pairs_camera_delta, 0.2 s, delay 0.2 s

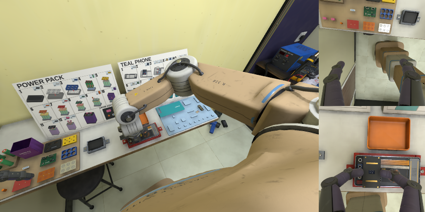R -126 149 645, -12 37 92, 93 -29 24, 33, tips 0 -26 130, 0 24 131. L -423 220 315, 0 65 76, 86 -39 33, 126, tips 0 75 146, 0 -74 147. Base. Head -30 50. Camera 619, 0 -64 -76

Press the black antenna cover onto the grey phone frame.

R: position x=-2 y=+2 z=+0 rotation rx=+0.1 ry=-0.3 rz=+0.1 grip=-15 thumb thumb_x=+0 thumb_y=+2 thumb_z=-1 index index_x=+0 index_y=-3 index_z=-1 | L: position x=+1 y=-1 z=+0 rotation rx=-0.1 ry=+0.0 rz=+0.0 | base forward=+0 left=+0 turn_left=+0.0
